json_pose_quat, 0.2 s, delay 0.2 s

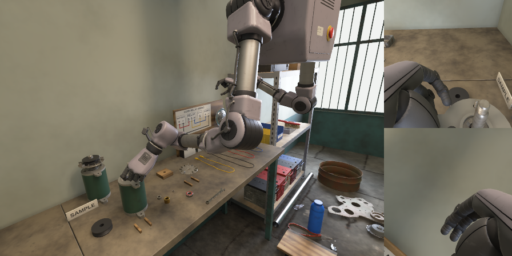R 544 -221 428, 71 29 -65, 60 24 76, 36, tips 15 22 124, 23 73 126, 5 73 125, -11 40 66, -27 38 59. L 357 512 174, 51 11 -85, 36 -93 10, 15, tips 15 -26 111, 23 -68 112, 5 -43 72, -11 -40 64, -27 -38 58. Base. Camera -305 738 556, 74 -61 -29, -65 -76 -6
{"right": {"position": [0.544, -0.221, 0.428], "rotation": [0.235, 0.507, 0.753, 0.348], "gripper": 0.036, "thumb": [0.015, 0.022, 0.124], "index": [0.023, 0.073, 0.126], "middle": [0.005, 0.073, 0.125], "ring": [-0.011, 0.040, 0.066], "little": [-0.027, 0.038, 0.059]}, "left": {"position": [0.357, 0.512, 0.174], "rotation": [0.004, -0.943, -0.189, -0.273], "gripper": 0.015, "thumb": [0.015, -0.026, 0.111], "index": [0.023, -0.068, 0.112], "middle": [0.005, -0.043, 0.072], "ring": [-0.011, -0.040, 0.064], "little": [-0.027, -0.038, 0.058]}, "base": [0.000, 0.000, 0.000]}

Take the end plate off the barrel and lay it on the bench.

{"right": {"rotation": [0.234, 0.506, 0.753, 0.349], "thumb": [0.015, 0.021, 0.124], "ring": [-0.012, 0.040, 0.065]}, "left": {"position": [0.363, 0.514, 0.181], "rotation": [-0.019, -0.967, -0.017, -0.254], "gripper": 0.033, "thumb": [0.015, -0.014, 0.111], "index": [0.023, -0.079, 0.112], "middle": [0.005, -0.044, 0.074], "ring": [-0.012, -0.040, 0.066], "little": [-0.027, -0.037, 0.058]}}
